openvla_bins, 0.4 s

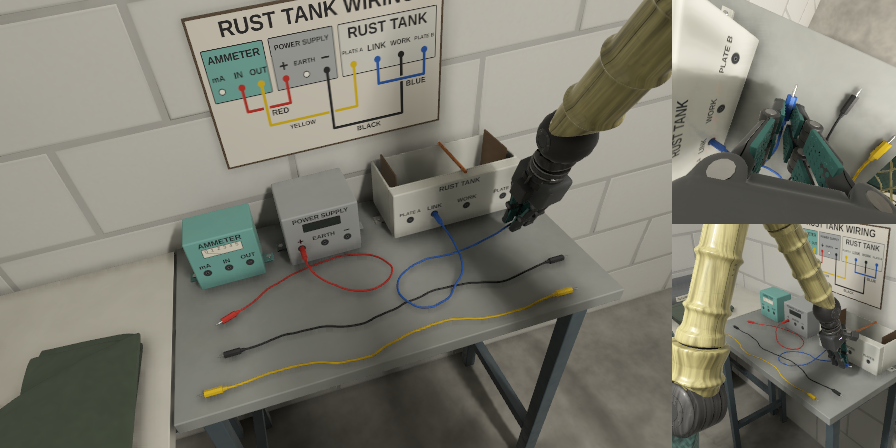R 364 -14 894, 3 53 85, 42 76 -49, 10. Camera 1503, -11 -76 -64

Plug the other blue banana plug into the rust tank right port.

132 120 129 133 93 81 0
